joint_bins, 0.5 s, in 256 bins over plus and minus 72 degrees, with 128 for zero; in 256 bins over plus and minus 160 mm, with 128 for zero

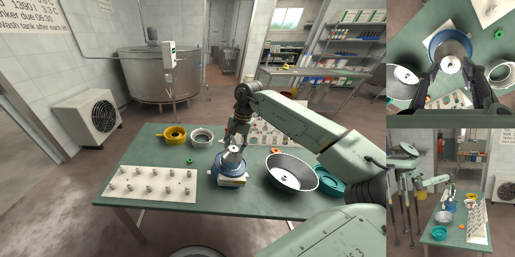R joints 73 106 -76 103 -71 99 -111, 673 -152 192, 0 0 -100, 58 82 0, 54. Torso joints 608. Base. Camera 244 5 588, 81 5 -58, 6 -100 0

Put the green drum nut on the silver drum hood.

114 134 133 122 133 133 123 114 128 128 128 128
